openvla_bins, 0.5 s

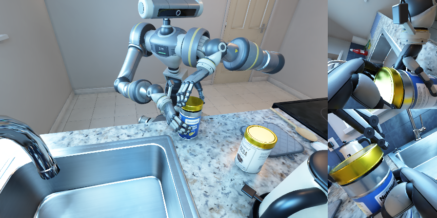R 99 48 610, 90 44 -1, -27 52 -81, 70, tips 14 -3 105, 18 80 105, 3 81 106, -10 82 102, -23 78 91. L 97 -23 565, 7 99 12, 94 -11 32, 79, tips 14 5 105, 18 -89 104, 2 -85 106, -11 -80 102, -23 -81 89. Camera 1343, 2 -83 -55

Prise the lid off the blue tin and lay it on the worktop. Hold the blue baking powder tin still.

128 128 128 128 128 128 175 127 128 128 128 128 128 128 128 128 128 128 128 128 128 128 128 117 121 129 131 124 205 127 128 129 128 128 128 128 128 128 128 127 127 128 128 128
